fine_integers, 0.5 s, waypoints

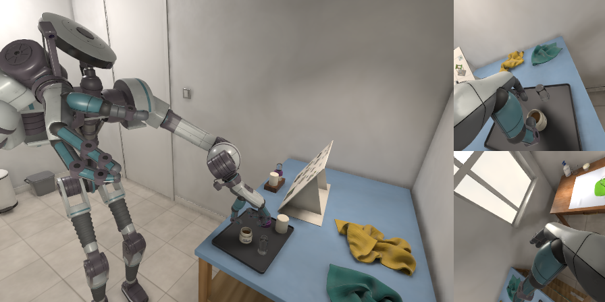R 725 -157 496, 63 70 -34, 55 -71 -43, 119, tips 21 -14 152, 30 130 154, 6 130 155. L 739 256 72, 6 -6 -100, -81 -59 -1, 28, tips 24 -25 134, 25 -91 136, 9 -54 92. Camera 1123 -333 640, -61 70 -37, 74 67 5
72516,-15720,49600,-20833,-3764,-11777,11900,2129,-1356,15192,2995,12956,15361,574,13024,15452,73870,25630,7249,27726,-14172,1219,2780,2436,-2453,13367,2457,-9118,13559,853,-5428,9236

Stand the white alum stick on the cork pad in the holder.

72457,-15592,49629,-20841,-3774,-11780,11900,2124,-1353,15192,2996,12954,15362,572,13023,15453,77428,27934,8147,25716,-9869,9259,2759,2437,-2464,13366,2459,-9126,13554,855,-5416,9200
